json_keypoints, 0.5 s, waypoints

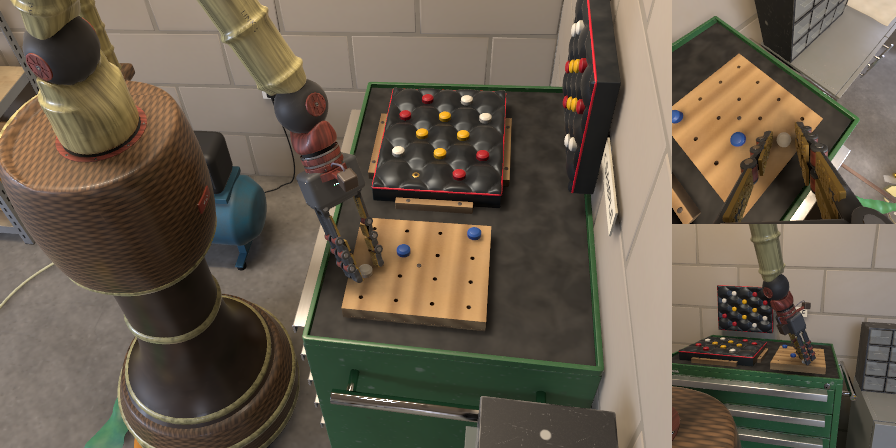R 592 -231 29, 33 -36 -87, -73 -69 1, 36. Camera 770 -910 899, -20 64 -74, 98 18 -11
{"arm": {"points": [552.9, -188.4, 133.5, 612.6, -212.0, 28.4, 572.0, -250.4, 28.8]}}

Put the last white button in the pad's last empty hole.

{"arm": {"points": [552.3, -189.2, 131.3, 598.9, -224.6, 26.1, 584.4, -238.3, 26.1]}}
